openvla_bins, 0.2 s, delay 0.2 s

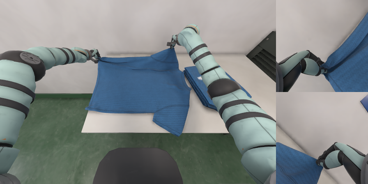R 230 -307 629, 1 29 96, 4 -96 29, 0, tips 11 36 104, 17 34 102, 3 42 106. L -301 -259 711, 5 23 97, -12 97 -22, 0, tips 13 -36 105, 19 -44 106, 3 -38 105. Base. Head 0 45. Camera 517, 0 -57 -82

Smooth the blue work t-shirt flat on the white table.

128 143 120 131 130 127 2 128 128 128 128 128 128 128 128 128 129 135 124 130 130 129 0 128 128 128 128 128 128 128 128 128 128 128 128 128 128
